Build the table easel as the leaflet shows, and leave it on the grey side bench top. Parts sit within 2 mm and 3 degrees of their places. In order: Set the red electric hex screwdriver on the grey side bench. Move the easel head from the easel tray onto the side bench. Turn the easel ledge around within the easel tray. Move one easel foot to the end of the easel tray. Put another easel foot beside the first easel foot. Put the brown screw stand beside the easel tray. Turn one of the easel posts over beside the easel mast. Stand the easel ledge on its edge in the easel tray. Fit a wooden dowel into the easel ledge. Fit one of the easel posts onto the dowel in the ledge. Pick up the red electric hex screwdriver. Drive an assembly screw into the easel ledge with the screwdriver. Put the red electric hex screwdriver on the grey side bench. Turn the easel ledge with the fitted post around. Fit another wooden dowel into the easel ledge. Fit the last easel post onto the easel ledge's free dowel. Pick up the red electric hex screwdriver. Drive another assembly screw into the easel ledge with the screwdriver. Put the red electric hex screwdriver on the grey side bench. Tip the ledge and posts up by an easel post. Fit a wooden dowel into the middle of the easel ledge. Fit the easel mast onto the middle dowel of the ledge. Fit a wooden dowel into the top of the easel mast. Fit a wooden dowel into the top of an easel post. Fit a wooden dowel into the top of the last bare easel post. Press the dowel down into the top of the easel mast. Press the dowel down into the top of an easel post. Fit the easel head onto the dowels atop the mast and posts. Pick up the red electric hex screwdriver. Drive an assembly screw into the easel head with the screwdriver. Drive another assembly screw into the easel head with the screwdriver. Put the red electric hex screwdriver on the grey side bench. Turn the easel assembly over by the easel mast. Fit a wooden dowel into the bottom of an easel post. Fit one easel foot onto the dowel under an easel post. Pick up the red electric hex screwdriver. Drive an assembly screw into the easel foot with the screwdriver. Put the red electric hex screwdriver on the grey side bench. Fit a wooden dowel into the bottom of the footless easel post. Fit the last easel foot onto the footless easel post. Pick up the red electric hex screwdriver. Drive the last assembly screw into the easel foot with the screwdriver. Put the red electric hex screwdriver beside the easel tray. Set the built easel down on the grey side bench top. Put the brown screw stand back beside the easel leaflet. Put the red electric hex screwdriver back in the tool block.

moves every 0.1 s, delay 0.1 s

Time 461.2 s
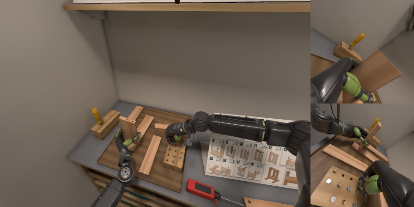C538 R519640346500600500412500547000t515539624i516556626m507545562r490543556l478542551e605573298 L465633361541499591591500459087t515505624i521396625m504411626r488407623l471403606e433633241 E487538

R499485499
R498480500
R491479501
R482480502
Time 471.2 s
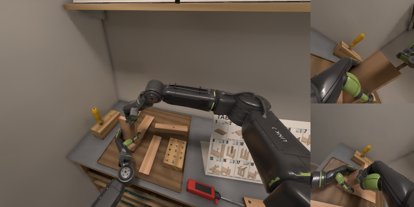C538 R473608350499600501412499547000t535565602i520542564m505540564r490538558l478538555e569563320 L465633361541498591591500459086t515505624i521396625m504411627r488407622l472404606e433633241 E487538

hold
hold
hold
hold
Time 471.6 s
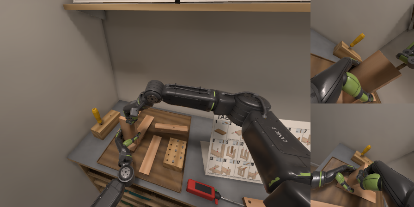C538 R473608351499600501412499547000t535565602i520542564m505540564r490538558l478538555e569563320 L465633361541498591591500459086t515505624i521396625m504411627r488407622l472404606e434633241 E487538

R500501498
R500503498
R501504498
R501505499
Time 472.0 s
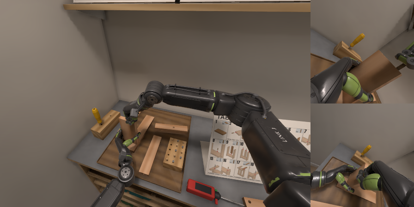C538 R473609350499600501412499547000t535565602i520542564m505540564r490538558l478538555e569563320 L465633361541498591591500459086t515505624i521396625m504411627r488407622l472404606e434633241 E487538

R501506499 Li500526504m501513498l499503501
R501507498
R502508498
R502510498e500501500
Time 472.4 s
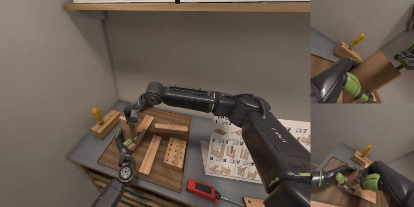C538 R473610351499600501412498547000t535565602i520542564m505540563r490538558l478538555e569564320 L465633361541498591591501459086t515505624i521396625m505412627r488407622l471404606e434633241 E487538

R502511498
R503511498
R503513498
R503515497
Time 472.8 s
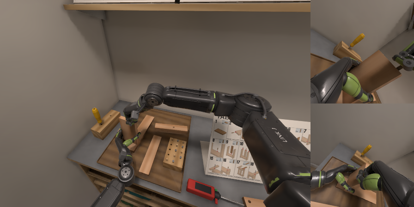C538 R472610351498600502412497547000t535565602i520542564m505540562r490538558l478538555e569564320 L465633361541498591591501459086t515505624i521396625m505411627r488407622l471404606e434633241 E487538

R503516497m501500502
R504516497
R504518497m500500503
R504519497m500500504
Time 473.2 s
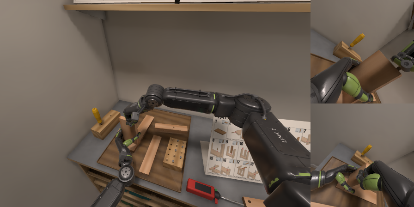C538 R472611351497600503412496547000t535565602i520542564m506540562r490538558l478538555e569564320 L465633361541498591591501459087t515505624i522396625m505412627r488407622l471404606e434633242 E487538

R505520497
R505522496
R505523496m499500505
R505524496
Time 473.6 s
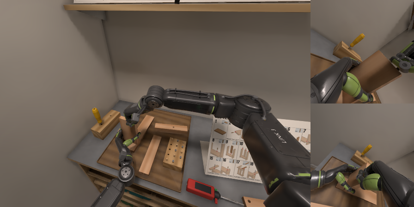C538 R472612351497600503412496547000t535565602i520542564m506540562r490538558l478538555e569565320 L465633361541498591591501459086t515505624i522396625m505412627r488407622l471404606e433633242 E487538

R506525496
R506526496
Rm500500506
hold
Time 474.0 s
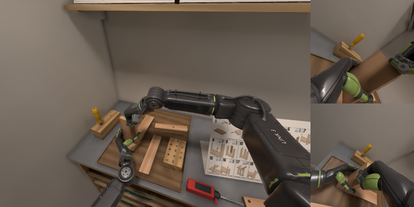C538 R472613351496600504412495547000t535565602i520542564m505540562r490538558l478538555e570566320 L465633361541498591591501459086t515505624i522396625m505412627r488407622l471404606e433633242 E487538

Lt502447497m500513498r500509501l500503502
hold
hold
Rm500500506 Lr500507500
